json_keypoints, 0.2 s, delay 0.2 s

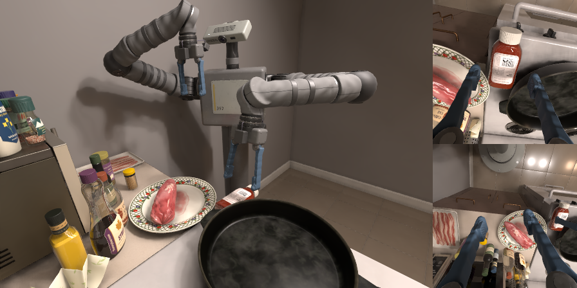R 327 -94 326, 0 0 -100, 23 97 0, 68. L 550 126 96, 22 -12 -97, 49 87 0, 90. Camera 1093 221 442, -88 -27 -38, -27 96 -6
{"right": {"points": [326.8, -93.9, 446.5, 317.0, -137.2, 326.5, 337.0, -51.1, 326.4]}, "left": {"points": [523.2, 141.1, 212.4, 576.9, 174.1, 96.4, 523.2, 78.2, 96.3]}}

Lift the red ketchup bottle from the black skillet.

{"right": {"points": [327.0, -93.9, 446.5, 286.1, -110.8, 326.5, 367.9, -77.3, 326.5]}, "left": {"points": [535.2, 133.5, 157.5, 589.0, 166.5, 41.6, 535.2, 70.6, 41.5]}}
